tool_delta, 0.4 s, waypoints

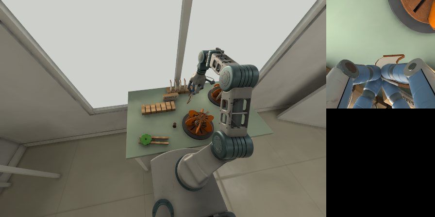R 232 581 598, -6 100 -6, -100 -6 -4, 9, tips 0 -12 157, 14 0 157, 0 16 157, -10 0 157. Base. Camera 725, 0 80 60, 100 0 0

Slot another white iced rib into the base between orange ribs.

R524503502505505420491t500502499i496500498m500496498r505500497 B500500500
